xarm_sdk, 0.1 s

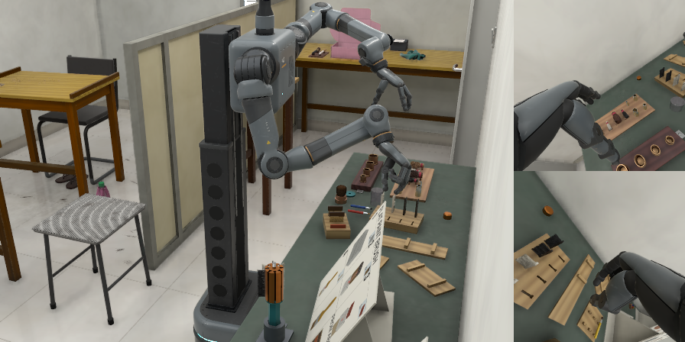R 521 -260 157, -18 -40 -90, 97 -24 -8, 7, tips 16 30 124, 25 62 125, 6 44 75, -13 40 67. L 472 192 284, -3 -16 -99, -98 18 0, 96, tips 17 13 122, 29 -106 123, 6 -107 125, -18 -107 121. Base. Camera 583 -1857 885, -27 88 -39, 96 29 -1
right.set_servo_cartesian([520.7, -259.5, 156.8, -174.8, 25.5, 78.3])
right.set_gripper_position(60)
right.move_thumb(16.3, 29.9, 123.6)
right.move_index(24.9, 62.4, 124.6)
right.move_middle(5.6, 43.8, 75.0)
right.move_ring(-13.1, 40.4, 66.6)
left.set_servo_cartesian([472.0, 192.4, 284.2, -179.9, -9.2, -100.1])
left.set_gripper_position(850)
left.move_thumb(16.9, 12.6, 122.0)
left.move_index(29.1, -106.0, 123.5)
left.move_middle(5.6, -106.9, 124.6)
left.move_ring(-18.0, -107.0, 121.0)
base.move(0.0, 0.0, 0.0)

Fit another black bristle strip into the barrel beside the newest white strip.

right.set_servo_cartesian([539.3, -213.1, 145.6, -175.6, 24.8, 79.5])
right.set_gripper_position(57)
right.move_thumb(16.2, 30.1, 123.6)
right.move_index(24.7, 62.6, 124.6)
right.move_middle(5.6, 43.8, 75.1)
right.move_ring(-13.1, 40.8, 66.9)
left.set_servo_cartesian([472.0, 192.5, 284.4, -179.9, -9.2, -100.1])
